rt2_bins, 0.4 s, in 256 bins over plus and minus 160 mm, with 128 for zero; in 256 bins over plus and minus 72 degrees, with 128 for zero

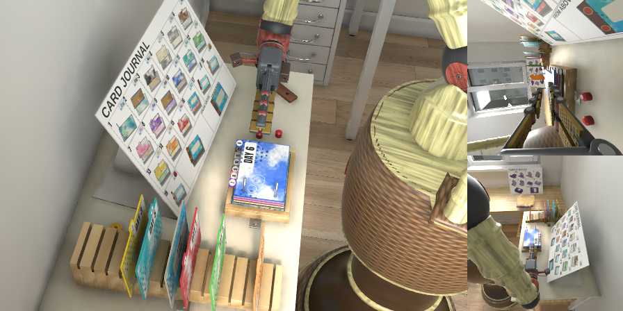R 400 74 880, -29 94 -16, 5 -15 -99, 13. Camera 99 952 1876, 24 -59 -77, -90 -43 5

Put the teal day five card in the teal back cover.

0 146 189 159 120 92 139 230
